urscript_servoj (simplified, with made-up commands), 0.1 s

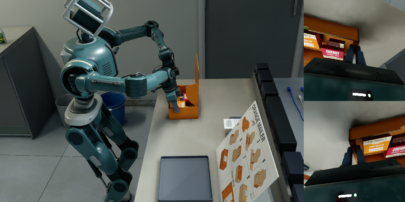R joints 98 27 -110 105 -100 68 -104, 462 -73 65, 22 2 -98, -9 100 0, 14. L joints 88 43 -99 115 72 -78 79, 443 151 65, 22 1 -98, -7 100 -1, 9. Torso joints 411. Base. Camera 596 -1465 1001, -15 83 -53, 99 13 -9
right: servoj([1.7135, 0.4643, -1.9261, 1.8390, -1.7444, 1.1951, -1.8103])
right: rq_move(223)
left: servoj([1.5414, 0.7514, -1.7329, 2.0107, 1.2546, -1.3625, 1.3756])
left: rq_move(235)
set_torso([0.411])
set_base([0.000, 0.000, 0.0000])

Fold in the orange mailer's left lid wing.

right: rq_move(238)
left: servoj([1.5419, 0.7505, -1.7333, 2.0100, 1.2550, -1.3630, 1.3752])
left: rq_move(200)
set_base([0.000, 0.000, -0.0001])
